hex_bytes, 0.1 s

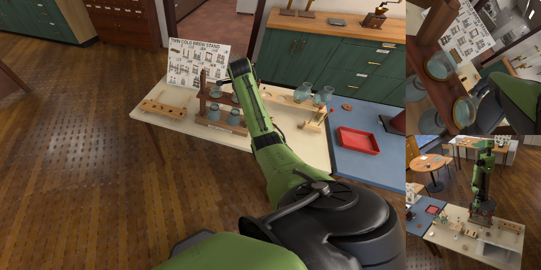R 174 484 622, 29 96 0, 3 -1 100, 70, tips 15 4 124, 24 89 125, 6 89 126, -10 40 66. Base. Head -25 52. Camera 685, 0 79 61, 100 0 0

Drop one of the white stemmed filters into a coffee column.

7F68027B780080080044F800800800800800800800800800800800800800800800800800
